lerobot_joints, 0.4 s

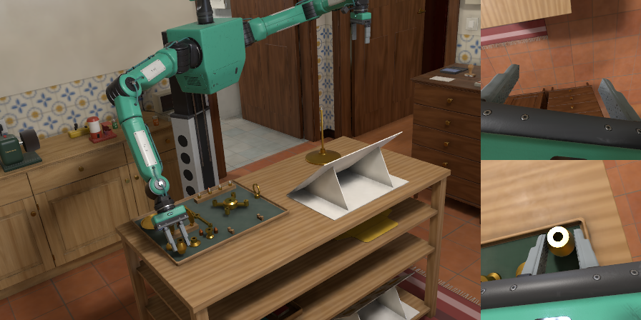R joints 80 79 -138 67 25 1 -86, 478 -810 48, 56 -25 -79, -42 -91 -1, 36. L joints 108 57 -92 85 -82 104 -101, 623 417 484, 0 0 -100, -77 64 1, 110. Torso joints 751. Base. Camera 1443 -1739 902, -54 74 -40, 83 55 -10
{"right_j1.pos": 80.4, "right_j2.pos": 79.1, "right_j3.pos": -138.2, "right_j4.pos": 67.2, "right_j5.pos": 25.0, "right_j6.pos": 1.0, "right_j7.pos": -85.8, "right_grip.pos": 32, "left_j1.pos": 107.6, "left_j2.pos": 56.6, "left_j3.pos": -91.6, "left_j4.pos": 84.5, "left_j5.pos": -81.6, "left_j6.pos": 104.0, "left_j7.pos": -101.2, "left_grip.pos": 100, "t1.pos": 751.4, "forward.pos": 0.0, "left.pos": 0.0, "turn_left.pos": 0.0}

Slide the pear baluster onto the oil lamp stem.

{"right_j1.pos": 88.8, "right_j2.pos": 77.6, "right_j3.pos": -147.7, "right_j4.pos": 69.2, "right_j5.pos": 38.8, "right_j6.pos": -4.6, "right_j7.pos": -91.3, "right_grip.pos": 0, "left_j1.pos": 107.6, "left_j2.pos": 56.7, "left_j3.pos": -91.6, "left_j4.pos": 84.6, "left_j5.pos": -81.6, "left_j6.pos": 104.0, "left_j7.pos": -101.2, "left_grip.pos": 100, "t1.pos": 751.5, "forward.pos": 0.0, "left.pos": 0.1, "turn_left.pos": 0.0}
